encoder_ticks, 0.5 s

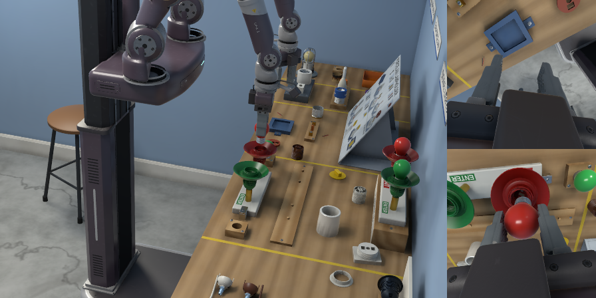R joints -16 20 38 100 -1 22 -168, 388 -93 989, 0 -1 -100, -9 100 -1, 43. L joints 16 19 38 100 0 22 -58, 388 280 990, 0 0 -100, -67 -74 0, 50. Torso joints 822. Base. Camera 646 -1722 1792, -20 86 -47, 97 25 5
1861,2273,2479,3190,2039,2299,137,43,2225,2265,2485,3188,2048,2303,1393,50,822,0,0,2048

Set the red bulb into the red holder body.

1865,2324,2499,3162,2037,2257,142,39,2225,2265,2485,3189,2048,2303,1393,50,823,0,0,2048
